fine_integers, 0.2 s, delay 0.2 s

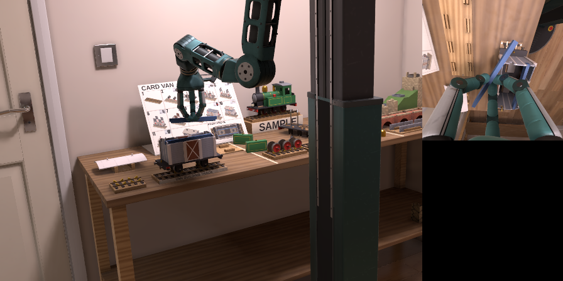R 262 -312 177, 0 0 -100, 18 98 0, 5, tips 0 -15 153, 7 4 153, -8 4 152. Base. Camera 448 1103 436, -16 -96 -24, -98 18 -7
26168,-31190,17659,2791,31264,-14,499,0,-1500,15279,738,426,15280,-768,443,15166,0,0,0

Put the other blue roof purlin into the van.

28819,-26747,16431,-1931,31050,-1190,0,0,-522,14802,243,-171,14902,-382,-48,14914,2,0,-1
